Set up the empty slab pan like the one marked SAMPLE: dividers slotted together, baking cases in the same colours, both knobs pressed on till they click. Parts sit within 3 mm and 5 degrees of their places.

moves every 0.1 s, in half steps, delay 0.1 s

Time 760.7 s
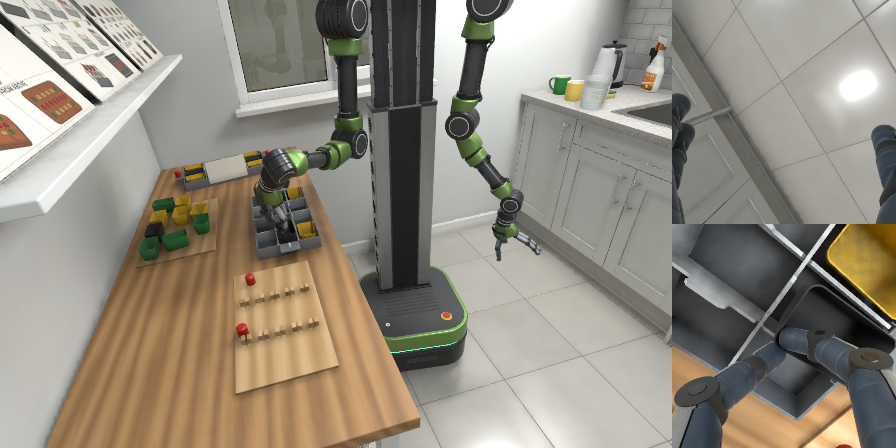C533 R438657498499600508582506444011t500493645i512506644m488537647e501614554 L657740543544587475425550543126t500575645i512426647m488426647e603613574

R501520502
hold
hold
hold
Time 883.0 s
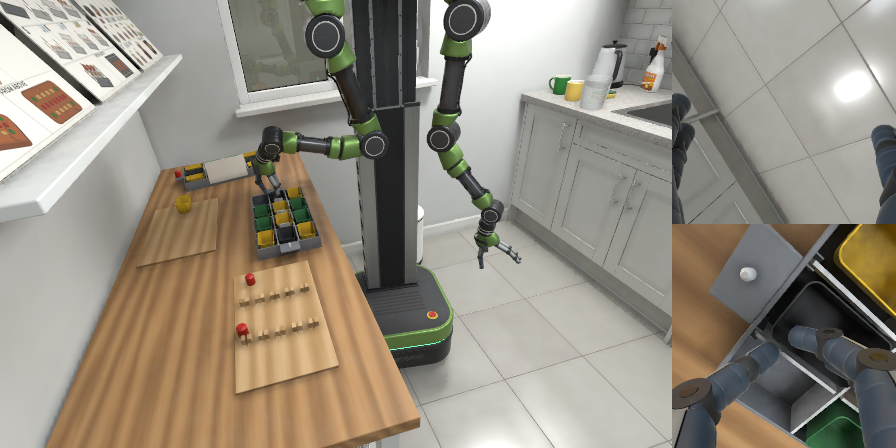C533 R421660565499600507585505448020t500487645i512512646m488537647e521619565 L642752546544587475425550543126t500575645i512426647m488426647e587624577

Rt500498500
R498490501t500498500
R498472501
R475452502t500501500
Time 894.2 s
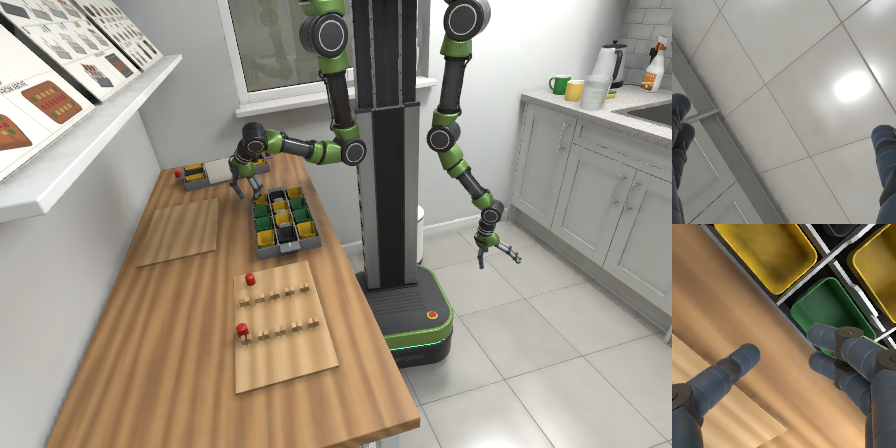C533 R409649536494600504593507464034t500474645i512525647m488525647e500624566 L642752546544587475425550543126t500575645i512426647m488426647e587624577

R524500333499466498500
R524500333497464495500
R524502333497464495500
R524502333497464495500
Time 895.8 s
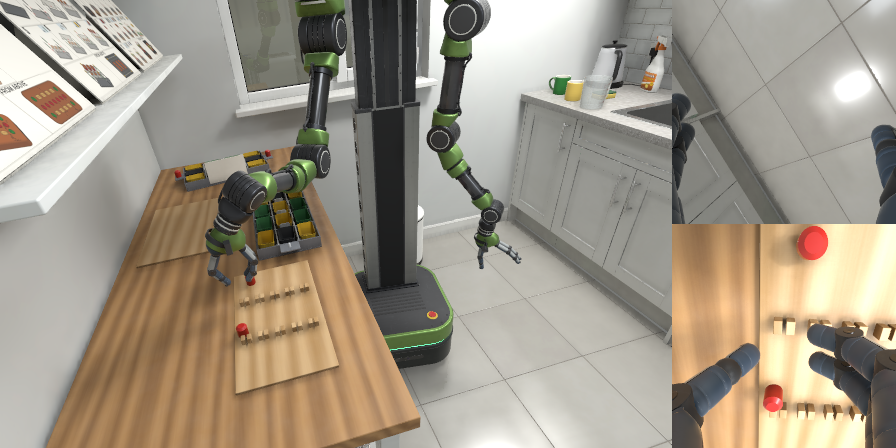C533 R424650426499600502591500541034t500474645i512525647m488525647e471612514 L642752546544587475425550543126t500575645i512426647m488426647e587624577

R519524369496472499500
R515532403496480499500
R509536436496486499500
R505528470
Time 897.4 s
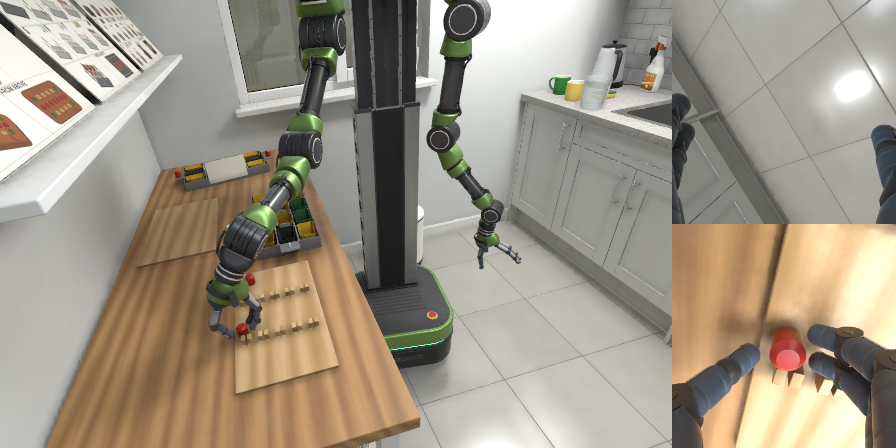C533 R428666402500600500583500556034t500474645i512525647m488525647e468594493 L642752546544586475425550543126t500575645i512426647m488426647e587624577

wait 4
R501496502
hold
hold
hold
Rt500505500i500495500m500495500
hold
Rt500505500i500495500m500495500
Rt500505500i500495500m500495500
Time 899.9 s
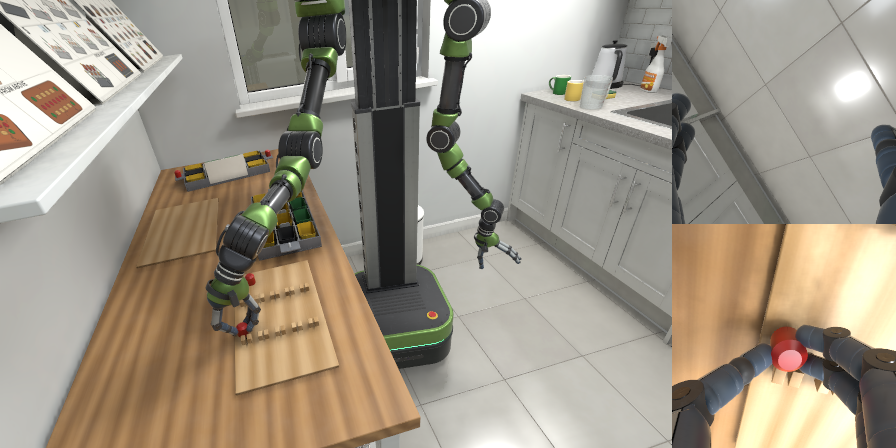C533 R428665402500600500583500556015t500485644i512517646m488517647e468594493 L642752546544587475425550543126t500575645i512426647m488426647e587624577

R514432551
R525430591500500502500
R537436626
R544448651499500504500
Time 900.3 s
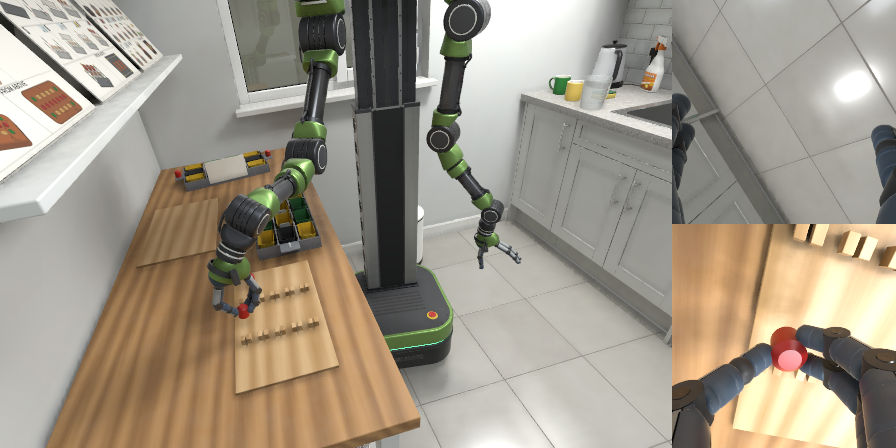C533 R430655410499600499583501556015t500485644i512517646m488517647e470602501 L642752546544587476425550543126t500575645i512426647m488426647e587624577

R549460664499500504500
R550468668499500504500
R550474668500500502500
R548476666500500502500
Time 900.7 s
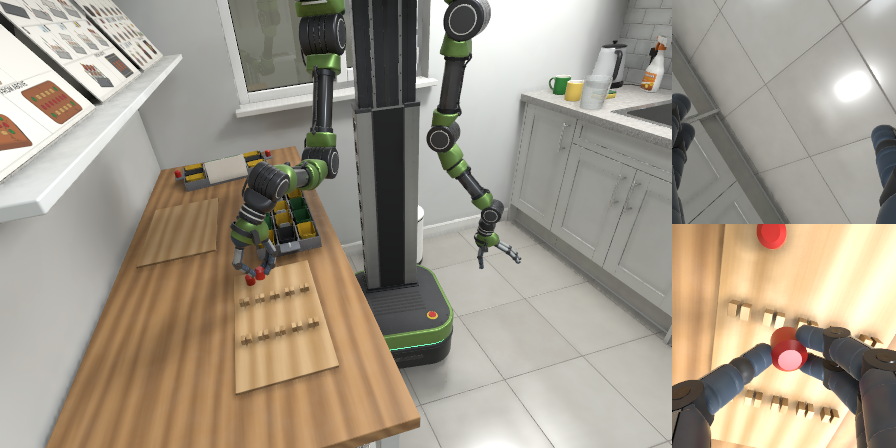C533 R438648436497600497583504556015t500485644i512517646m488517647e477617524 L642752546544587475425550543126t500575645i512426647m488426647e587624577

R547480664500500502500
R544488659500500502500
R542498650500500502500
R537510628
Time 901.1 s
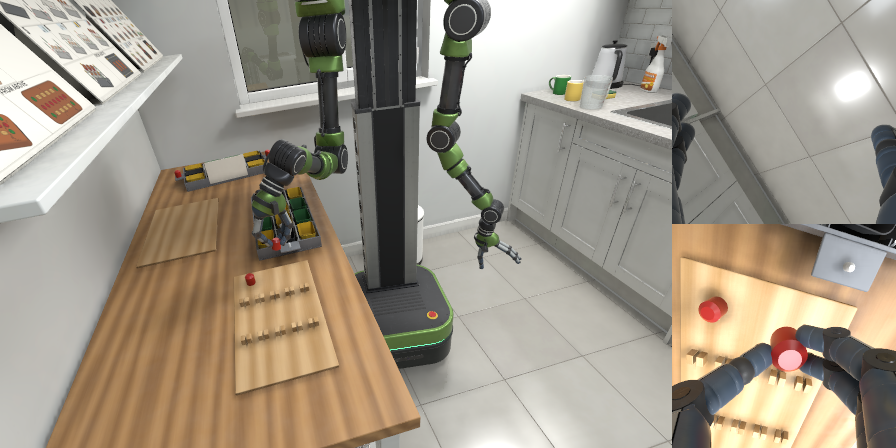C533 R446645465495600496583507556015t500485644i512517646m488517647e487625553 L642752546544587475425550543126t500575645i512426647m488426647e587624577

R527524593501500502500
R517528558
R507522529
hold
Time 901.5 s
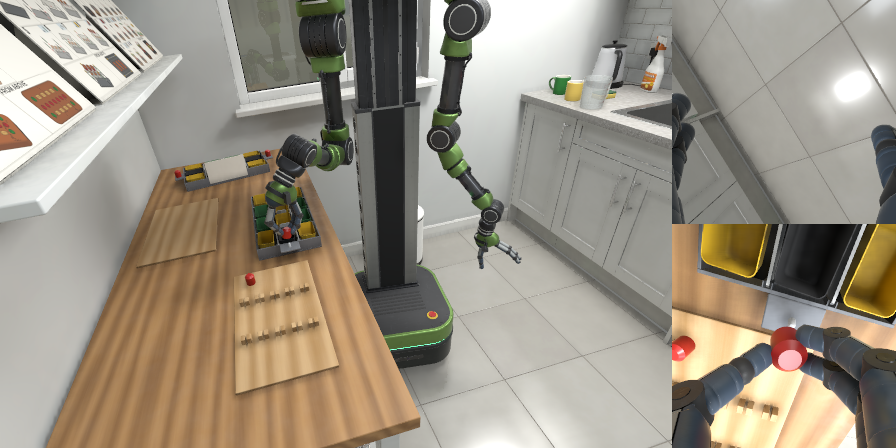C533 R449648477494600496582507556015t500485644i512517646m488517647e490625566 L642752546544587475425550543126t500575645i512426647m488426647e587624577

hold
Rt500521490i500478490m500478490
hold
hold
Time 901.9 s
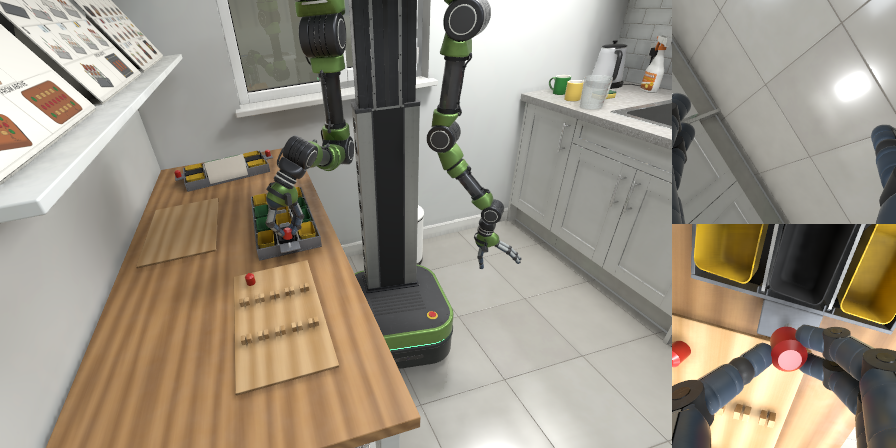C533 R450649478494600496582507556015t500484644i512517646m488517646e491625568 L642752546544587475425550543126t500575645i512426647m488426647e587624577

hold
hold
R500500500
hold
hold
R500500502
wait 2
R498506501503500495500
R498512500507500489500
R497518497508500485500
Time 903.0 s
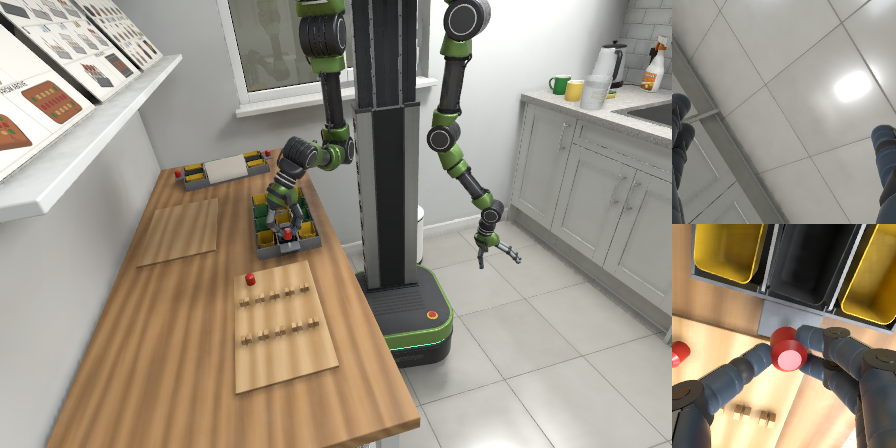C533 R449650478495600497582506556015t500484644i512517646m488517646e491625567 L642752546544587475425550543126t500575645i512426647m488426647e587624577

R497522497508500483500
R496524499508500485500t500521491
R498526500507500489500
R500524500
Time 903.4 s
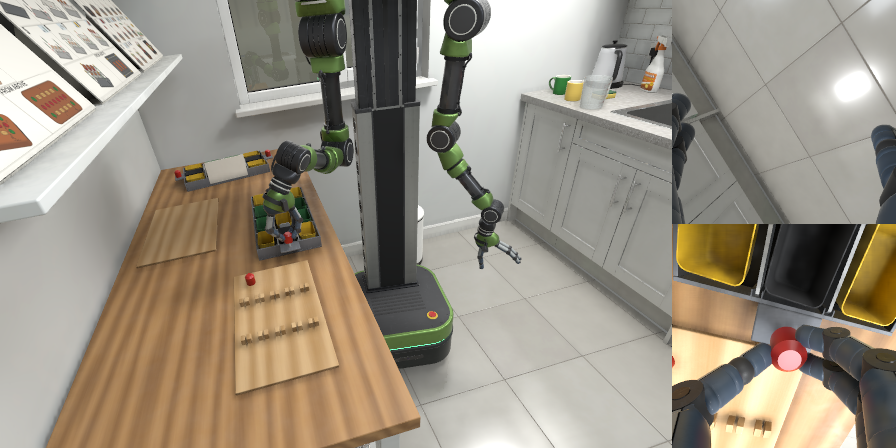C533 R449653478503600502583496556015t500484644i512517646m488517646e490625563 L642752546544587475425550543126t500575645i512426647m488426647e587624577

R500524502
R500524502
R500524502
R501524502
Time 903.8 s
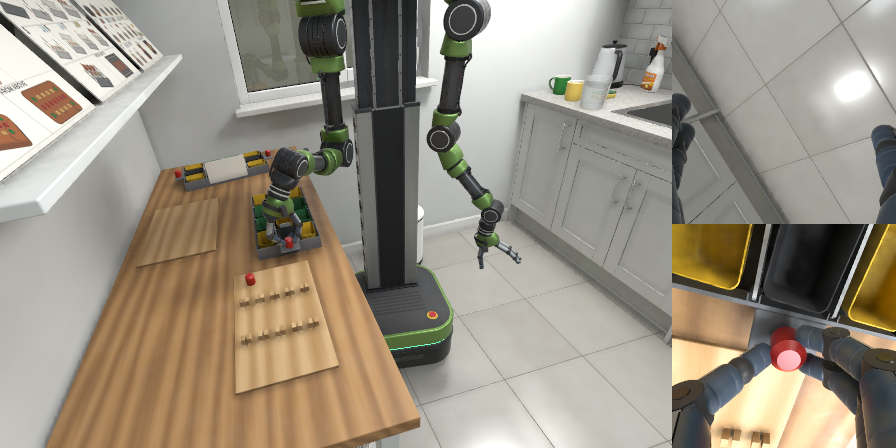C533 R449658477506600503582493556015t500484644i512516646m488517646e490625563 L642752546544587475425550543126t500575645i512426647m488426647e587624577

R500528502
R500528502
Rt500523488i500481492m500480492
R500526502
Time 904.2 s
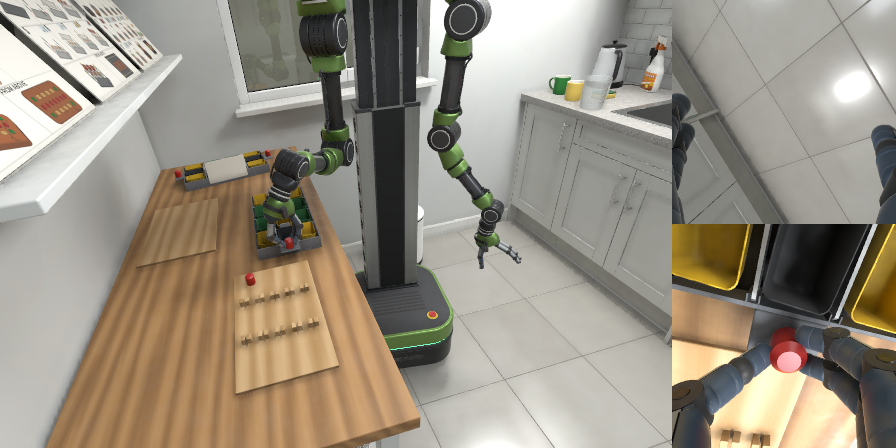C533 R449658477505600502583494556015t500484644i512516646m488516646e490625563 L642752546544587475425550543126t500575645i512426647m488426647e587624577

hold
hold
R501516502
R501508502
R500498502
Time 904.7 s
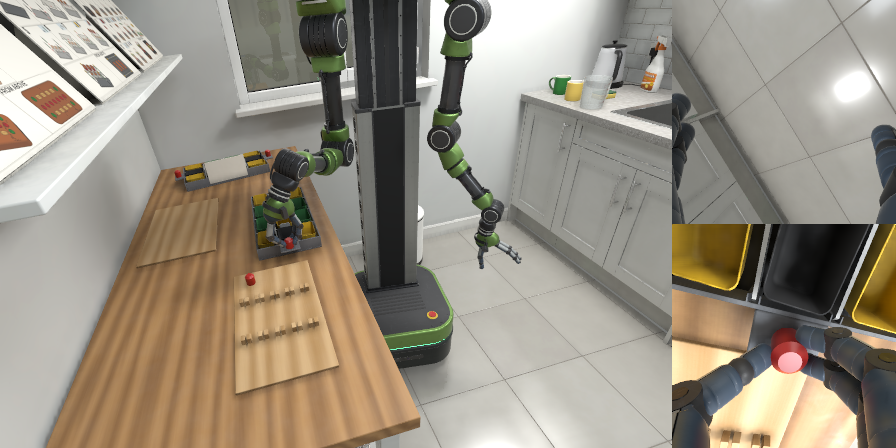C533 R449658477506600502583494556015t500485643i512517645m488517646e490625563 L642752546544587475425550543126t500575645i512426647m488426647e587624577

R500492502
R500492502
R501492502
hold
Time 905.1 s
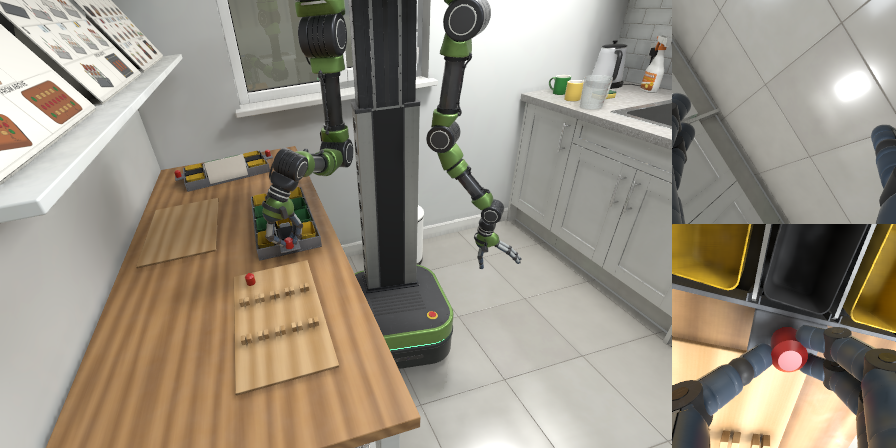C533 R449658477506600504582493556015t500484643i512517646m488517646e490625563 L642752546544587476425550543126t500575645i512426647m488426647e587624577

hold
R500496502t500517493i500485495m500485495
R500500502t500506498i500495498m500495498
Rt500499500i500501500m500501500
Rt500498500i500502500m500502500
Rt500497500i500503500m500503500
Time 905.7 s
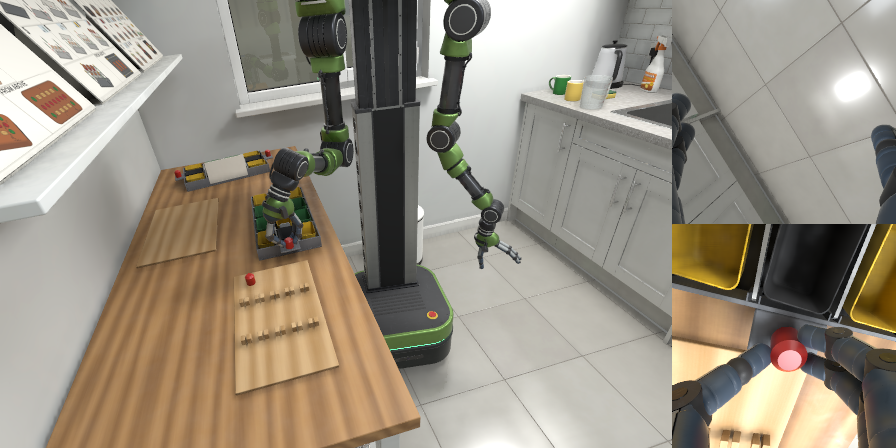C533 R449658477506600503582494556019t500483644i512519646m488519647e490625563 L642752546544587475425550543126t500575645i512426647m488426647e587624577

Rt500497500i500504500m500504500
Rt500494501i500506500m500506500
Ri500504500
R501500502t500495501
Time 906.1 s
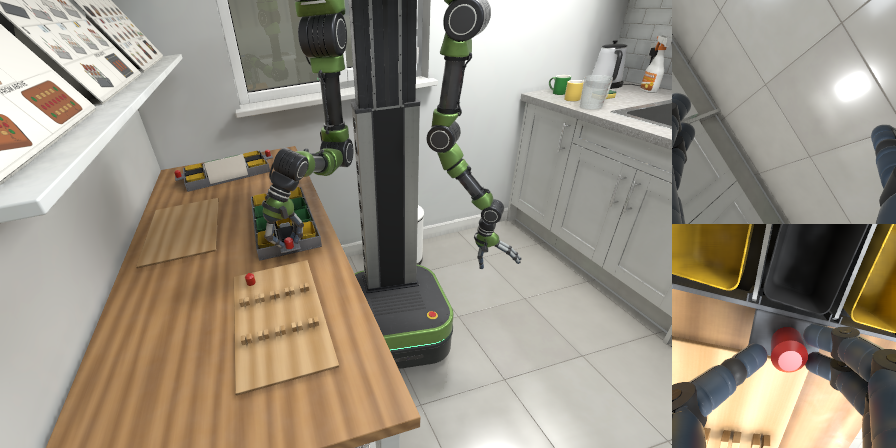C533 R449658477506600503582494556029t500478644i512524646m488524647e490625563 L642752546544587475425550543126t500575645i512426647m488426647e587624577

Rt500497501i500501500m500501500
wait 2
R500484502
R500468502
R500454502
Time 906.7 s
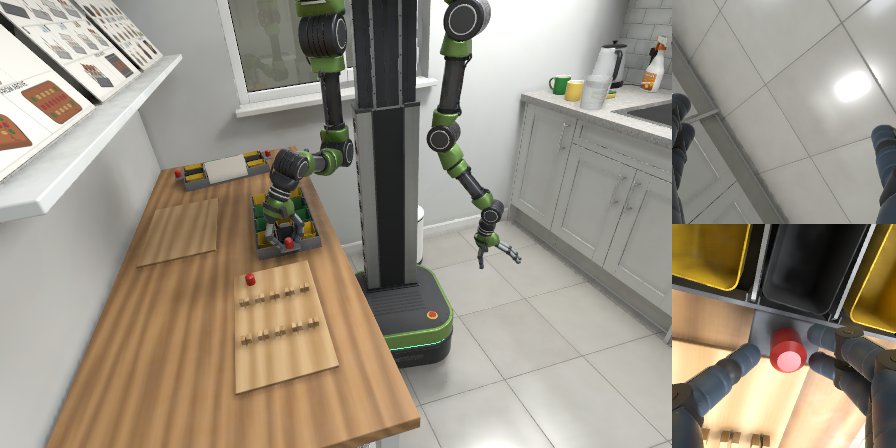C533 R449658477506600503582493556034t500474645i512525646m488525647e490625563 L642752546544587475425550543126t500575645i512426647m488426647e587624577

R500454502
R501466502
hold
hold
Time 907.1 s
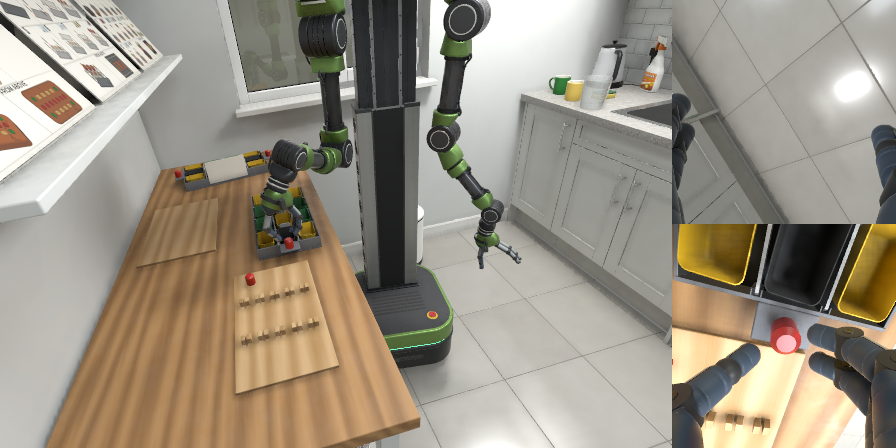C533 R449651478506600503583494556034t500474645i512525646m488525647e489625561 L642752546544587475425550543126t500575645i512426647m488426647e587624577

hold
hold
R506500516500508502500t500505500i500495500m500495500
R517502533500516502500
R528502552499526504500t500505500m500495500
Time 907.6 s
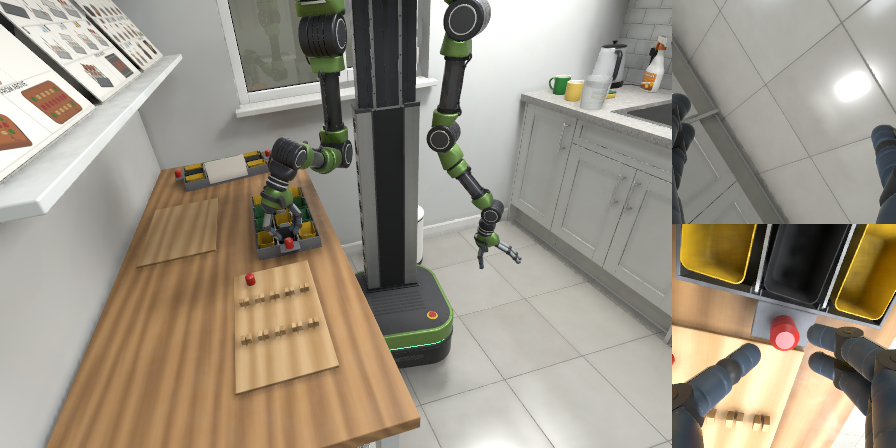C533 R449650478506600503583494556032t500475645i512524646m488524647e489625561 L642752546544587475425550543126t500575645i512426647m488426647e587624577

R538502565499532506500t500505500i500495500m500495500
R542502572498536508500t500505500m500495500
R541504576499538506500t500505500i500495500m500495500
R538512571499536506500t500505500i500495500m500495500
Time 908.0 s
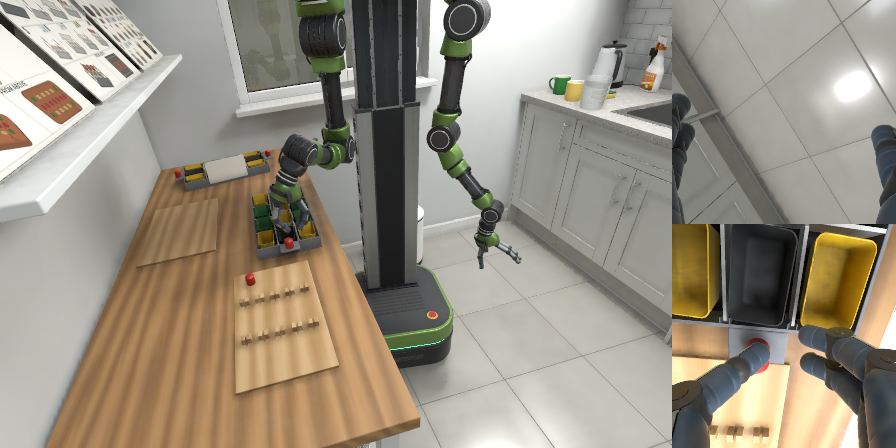C533 R455651487503600501591497541019t500482645i512518646m488518647e492625571 L642752546544587475425550543126t500575645i512426647m488426647e587624577

R534522564499532504500t500505500i500495500m500495500
R525532543499522504500t500505500i500495500m500495500
R514538526t500501500i500498500m500498500
R506530510500506500500t500506497i500495498m500495498
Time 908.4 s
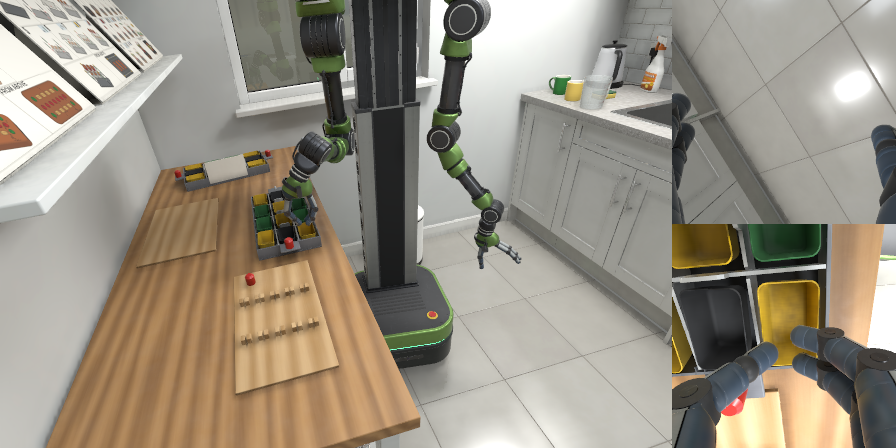C533 R460654497500600500597500523007t500488645i512513646m488512647e493622583 L642752546544587475425550543126t500575645i512426647m488426647e587624577

R501520502t500501500i500498500m500498500
Rt500506498i500495498m500495498
Rt500512495i500491497m500491496
R500500502t500498501i500502501m500501501
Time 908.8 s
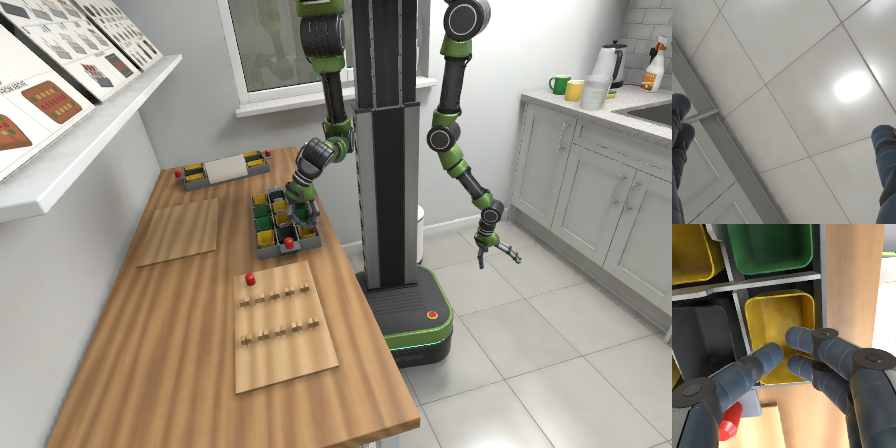C533 R461658498500600500598500521000t500491644i512509646m488509646e493622585 L642752546544587475425550543126t500575645i512426647m488426647e587624577

Ri500503502
hold
hold
R500506502
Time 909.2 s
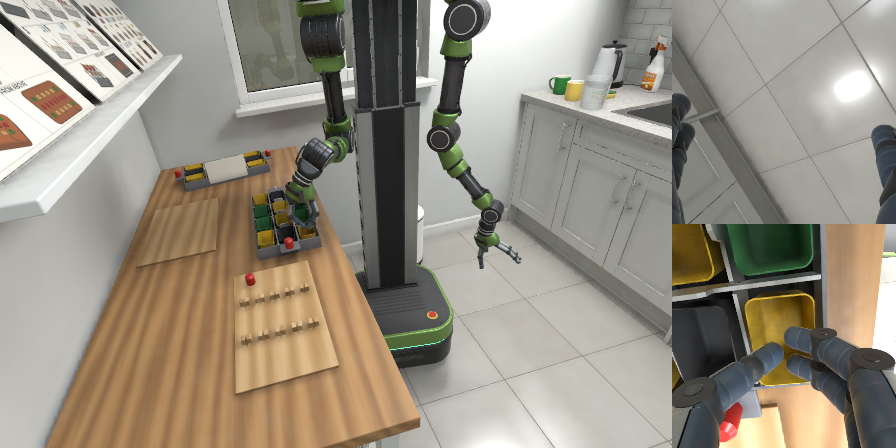C533 R461658499500600500598500521002t500490645i512509646m488509647e493622585 L642752546544587475425550543126t500575645i512426647m488426647e587624577

R500514502
R501518504500498500500
R501516502
R500510502
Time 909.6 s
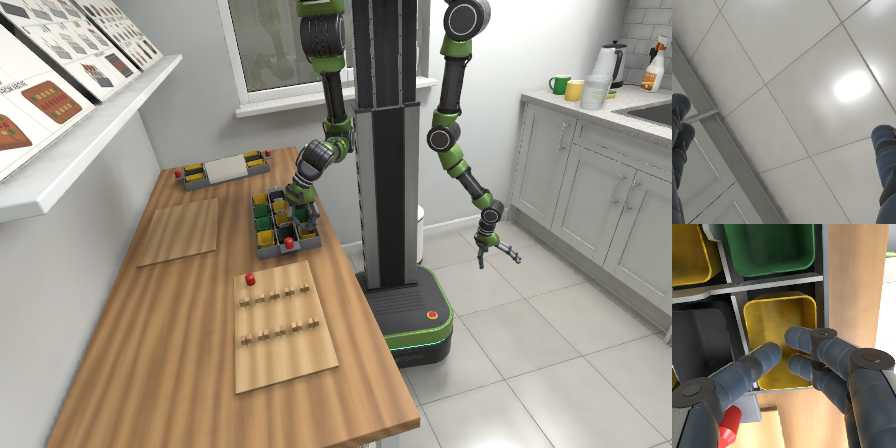C533 R461660499500600500598500521002t500490645i512509646m488509647e493622585 L642752546544587475425550543126t500575645i512426647m488426647e587624577

hold
hold
hold
Ri500501500m500501500
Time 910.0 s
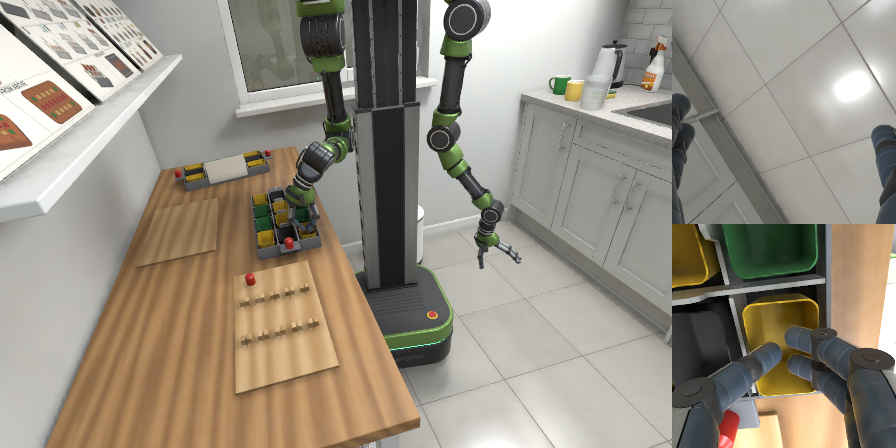C533 R461661499500600500598500522002t500490645i512509646m488509647e493622586 L642752546544587475425550543126t500575645i512426647m488426647e587624577

R501500502500498500500
hold
R501500504500496500500t500499501i500501501
R499502504500496500500
R499502504500496500500
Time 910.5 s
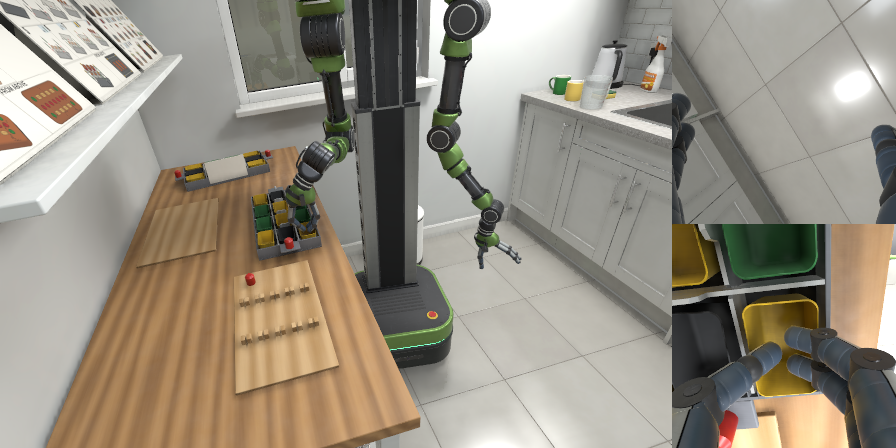C533 R461661499500600500597500523002t500490645i512509646m488509646e494621586 L642752546544587475425550543126t500575645i512426647m488426647e587624577

Rm500502501
Ri500502501
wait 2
R500490502i500502500
R500480502m500503500
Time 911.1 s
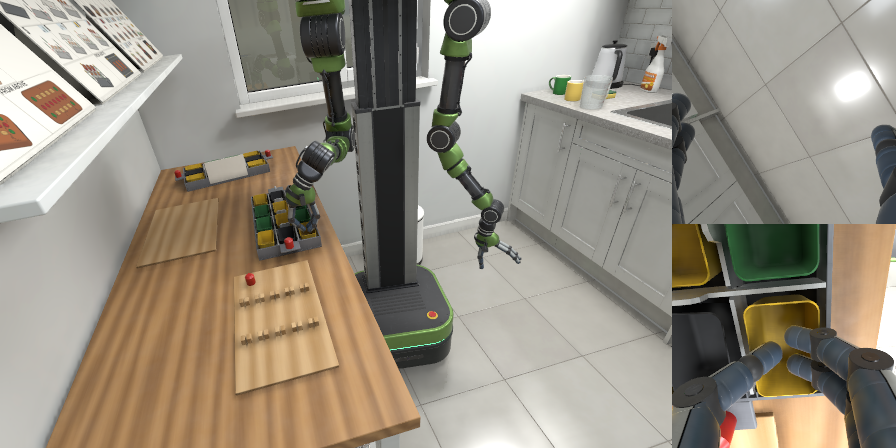C533 R461661499500600500597500524002t500490646i512509647m488509646e494621587 L642752546544587475425550543126t500575645i512426647m488426647e587624577

R500470500
R500468500i500499500m500499500
R500476500i500499500
hold
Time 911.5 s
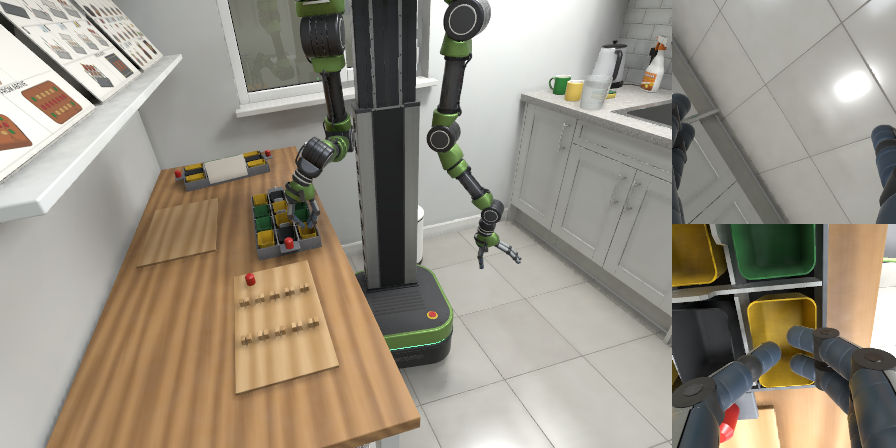C533 R461657499500600500597500525004t500489646i512511647m488511647e494621586 L642752546544587475425550543126t500575645i512426647m488426647e587624577

hold
hold
hold
R494486492t500493500i500508500m500508500
R484474480500504500500t500484500i500516500m500516500
